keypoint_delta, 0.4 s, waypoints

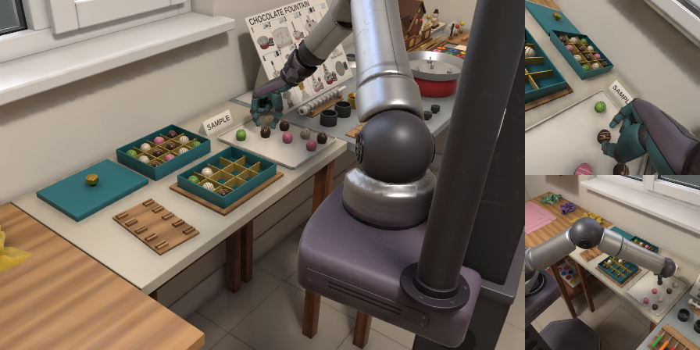R 19 624 1292, -1 100 -5, -96 0 29, 14, tips 15 26 125, 15 68 126, 6 43 74, -10 40 66, -21 39 59. Camera 1430, 1 52 85, 100 -2 0

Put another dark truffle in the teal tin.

R500514499496500503504500500t500500500i500500500m500500500r500501499l500500500
